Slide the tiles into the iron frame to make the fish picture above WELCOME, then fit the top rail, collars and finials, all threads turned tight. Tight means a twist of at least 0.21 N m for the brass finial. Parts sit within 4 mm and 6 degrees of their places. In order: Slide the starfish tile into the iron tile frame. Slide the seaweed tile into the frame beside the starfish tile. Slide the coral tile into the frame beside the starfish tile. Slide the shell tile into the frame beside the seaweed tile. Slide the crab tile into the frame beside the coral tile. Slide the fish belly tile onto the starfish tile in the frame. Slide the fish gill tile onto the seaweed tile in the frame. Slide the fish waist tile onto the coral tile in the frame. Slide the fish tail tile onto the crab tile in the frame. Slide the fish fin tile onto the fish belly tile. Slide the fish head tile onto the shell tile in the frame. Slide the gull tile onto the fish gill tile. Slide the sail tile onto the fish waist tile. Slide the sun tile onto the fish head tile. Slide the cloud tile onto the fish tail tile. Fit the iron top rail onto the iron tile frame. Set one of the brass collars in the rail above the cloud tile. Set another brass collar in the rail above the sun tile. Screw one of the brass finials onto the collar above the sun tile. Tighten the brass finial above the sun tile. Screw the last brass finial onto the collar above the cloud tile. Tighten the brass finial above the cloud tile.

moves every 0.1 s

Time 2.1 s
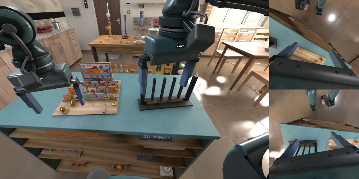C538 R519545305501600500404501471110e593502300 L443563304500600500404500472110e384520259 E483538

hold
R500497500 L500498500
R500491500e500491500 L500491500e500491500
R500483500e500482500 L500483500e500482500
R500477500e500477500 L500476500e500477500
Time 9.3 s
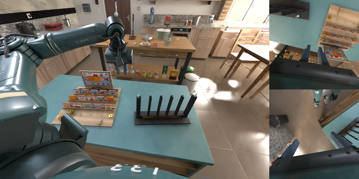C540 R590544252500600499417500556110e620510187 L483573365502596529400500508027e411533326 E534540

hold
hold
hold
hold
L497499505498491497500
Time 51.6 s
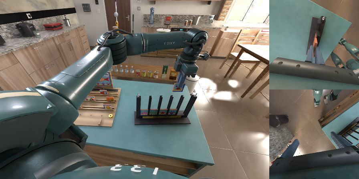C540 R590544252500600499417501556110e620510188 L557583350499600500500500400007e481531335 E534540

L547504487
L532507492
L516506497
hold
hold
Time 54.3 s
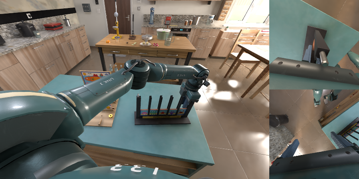C540 R590544252500600499417501556110e620511187 L569617349498600500502500400022e500549325 E534540

hold
L500496500
L501482500
L501465499
L501449499
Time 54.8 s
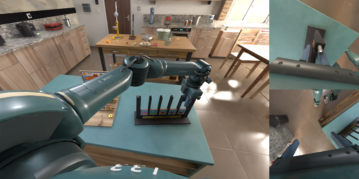C540 R590544252500600499417500556110e620511187 L569610349499600501503501400027e499545326 E534540

L496443500
L475457505
L452478510500501500500
L438493514
L433499514500501500500e431493521
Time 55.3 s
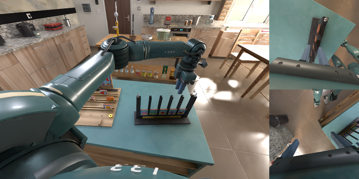C540 R590544252500600499417500556110e620511187 L552591352499600501502501400027e479535336 E534540

L434502513500501500500
L433504512499501500500
L433506513
L433507514499501501500
L434507513
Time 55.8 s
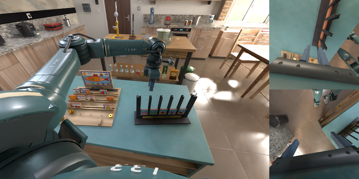C540 R590543252500600499417500556110e620510187 L517593359500600501500501400027e445534339 E534540

L434507513500501501500
L434507513500501500500
L434508513e449502480
L435508512500501500500
L435508512
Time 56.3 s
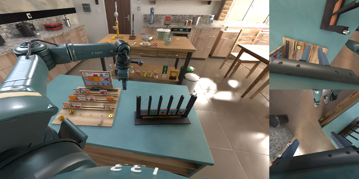C540 R590544252500600499417500556110e620511187 L482597366500600501498501400027e416537329 E534540

L435509512499501501500
L435510513
L436510513
L436511512500501500500
L435512512
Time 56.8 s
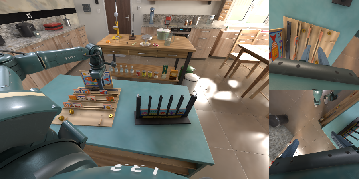C540 R590544252500600499417500556110e620511187 L447602372500600500497500400027e398541316 E534540

L435513512
L436514512500501500500
L437515513
L438517512
L439519512500501501500
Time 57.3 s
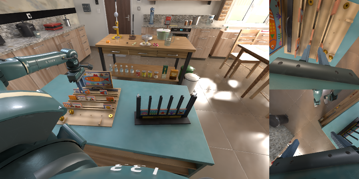C540 R590544252500600499417500556110e620511187 L413610379500600500496500400027e392542308 E534540

L441523511
L446526511500501500500
L460527508
L476525506501501500500
L489516503
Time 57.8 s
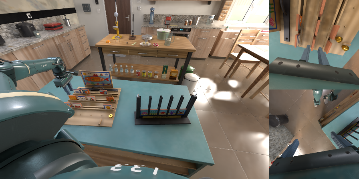C540 R590544252500600499417500556110e620511187 L389622383500600499495499400027e396544313 E534540

hold
hold
hold
L501510501500500501500
L502520501
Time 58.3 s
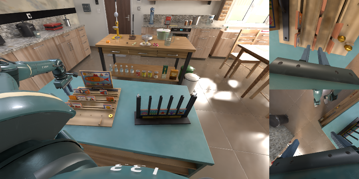C540 R590544252500600499417500556110e620511188 L387626384500600500494500400027e397545314 E534540

L501523501
L500519500500500500473
L500511500
hold
hold
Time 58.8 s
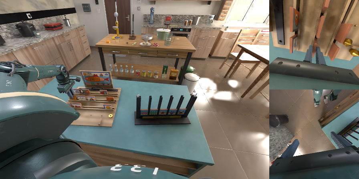C540 R590544252500600499417500556110e620511187 L388634384499600500494500400008e400547317 E534540

hold
hold
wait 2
L500498500
L500489500
L500477499
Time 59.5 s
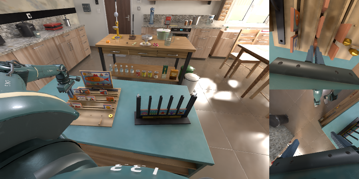C540 R590544252500600499417501556110e620511187 L388633384499600500494500400007e399546316 E534540

L501462499
L506452498500499500500
L522452494
L540457490500499500500
L552464488
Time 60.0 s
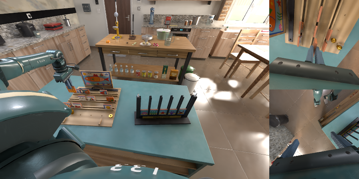C540 R590544252500600499417501556110e620511188 L397610382499600501495501400007e392542308 E534540

L558471487500499500500
L561477486
L563480486499499500500
L564482486499499500500
L564483486
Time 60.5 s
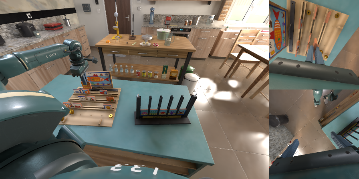C540 R590544252500600499417501556110e620511188 L429597374498600501497501400007e393541309 E534540

L564485485500499499500
L565486485
Re500500500 L564487485e524495525
L564488485499499500500
L565488485
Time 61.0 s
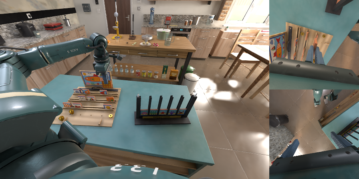C540 R590544252500600499417501556110e620510188 L463589366499600501498501400007e404539321 E534540

L565490485500499500500
L565490485
L564491485500499499500
L565492485e548492521
L564493485500499500500e552491518
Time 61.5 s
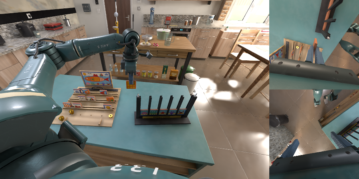C540 R590544252500600499417501556110e620511188 L498584358499600500500500400007e427537335 E534540

L565493485e558493515
L565495484500499500500e558494510
L565497484500499499500
L562499486500499499500
L550503488
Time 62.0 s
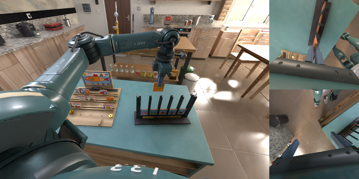C540 R590544252500600499417501556110e620510188 L532582350498600500502500400007e459534340 E534540

L535507492
L518506496
hold
hold
hold
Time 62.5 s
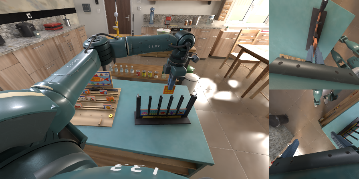C540 R590544252500600499417501556110e620511188 L542584348499600500502500400007e468534339 E534540

hold
L500500500500499500500
L499502500
L498506500500500499500
L498509499500501499500
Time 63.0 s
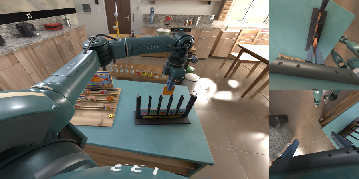C540 R590544252500600499417500556110e620511188 L541585348499600500503500400007e467535339 E534540

L499510499
L500512500
L500515500
L500521500
L500528500
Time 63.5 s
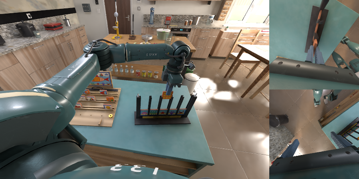C540 R590544252500600499417500556110e620511188 L541594348500600500502500400007e467539339 E534540

L499535501
L500538500
L500537501
L500534501
L500524501
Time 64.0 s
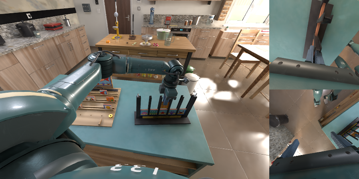C540 R590544252500600499417500556110e620511188 L541613348499600500502500400007e467548339 E534540

L500511501
hold
hold
L500500501500500500520
hold
hold
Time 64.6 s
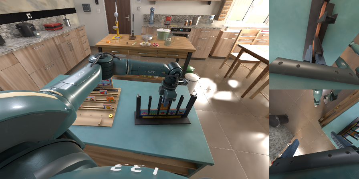C540 R590544252500600499417500556110e620511188 L541615348500600500502500400017e467549339 E534540

L500500499
hold
hold
L500497500
L500484500
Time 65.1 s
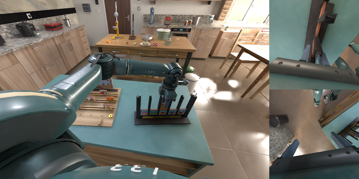C540 R590544252500600499417501556110e620511187 L541614348500600500502500400027e467549339 E534540

L499468500
L498453501
L493448502
L474463509500501500500
L453486518e456491503
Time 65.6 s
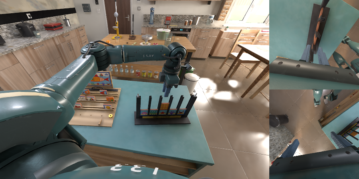C540 R590544252500600499417500556110e620511188 L536593350500600501501501400027e461540340 E534540

L441501522500501500500
L440507522500502500500
L441511521
L442512522500502501500
L442514522
